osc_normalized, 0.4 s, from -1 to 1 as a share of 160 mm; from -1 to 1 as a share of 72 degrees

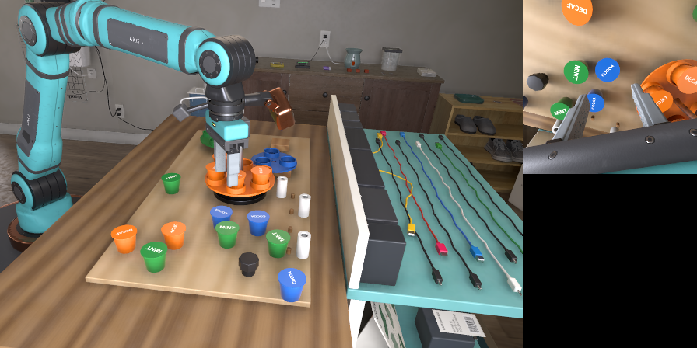R 751 -447 142, 0 0 -100, -45 89 0, 58. Camera 820 -1137 492, 0 89 -45, 100 2 4

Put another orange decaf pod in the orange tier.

[-0.381, -0.295, -0.187, -0.003, -0.001, 0.072, -0.06]
